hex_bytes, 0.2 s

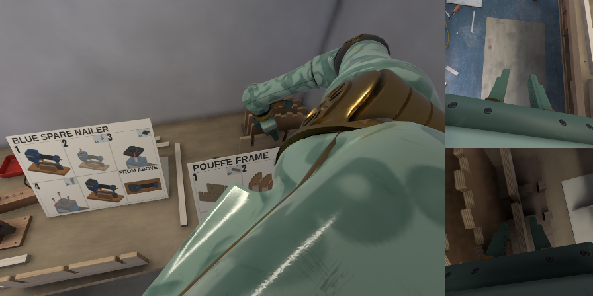R 187 603 539, 45 89 8, 18 0 -98, 36. L -523 551 -237, -58 82 0, 0 0 100, 33. Base. Head -54 52. Camera 723, -1 79 61, 100 2 0

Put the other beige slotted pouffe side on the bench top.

7AA7FB8B8800800800AC7800800800800800800B29800800800800800
